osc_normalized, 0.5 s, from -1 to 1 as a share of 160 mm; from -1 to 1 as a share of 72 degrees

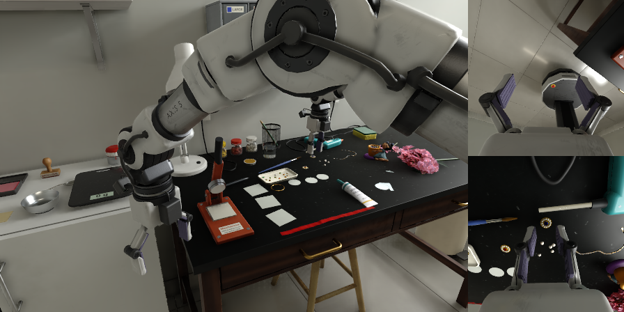R 706 -532 37, 6 -2 -100, -40 -92 0, 34. L 680 248 94, 0 0 -100, 0 -100 0, 96. Camera 310 498 467, 57 -73 -39, -80 -60 -4

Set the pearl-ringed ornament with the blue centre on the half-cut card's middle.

[0.030, -0.015, -0.111, 0.000, -0.012, 0.000, 0.64, 0.000, 0.000, 0.000, 0.000, 0.000, 0.000, -1.00]
